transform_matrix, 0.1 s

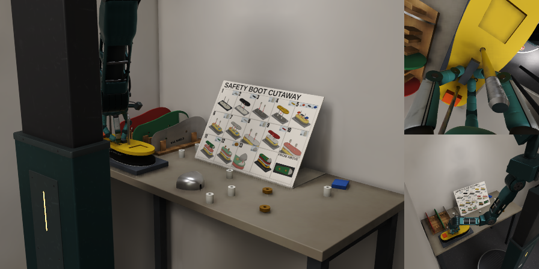R 351 356 142, 9 1 -100, -99 7 -9, 18, tips 0 -25 154, 11 7 150, -12 7 150. Base. Camera -824 -1047 662, 73 63 -27, 65 -76 0
matrix: -0.074 -0.993 0.093 0.351 -0.997 0.074 0.005 0.356 -0.012 -0.092 -0.996 0.142; gripper: 0.018; thumb: 0.000 -0.025 0.154; index: 0.011 0.007 0.150; middle: -0.012 0.007 0.150
base: 0.000 0.000 0.000

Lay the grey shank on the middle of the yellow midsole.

matrix: -0.074 -0.993 0.090 0.351 -0.997 0.075 0.006 0.356 -0.013 -0.089 -0.996 0.141; gripper: 0.023; thumb: 0.000 -0.027 0.153; index: 0.014 0.009 0.150; middle: -0.015 0.009 0.150
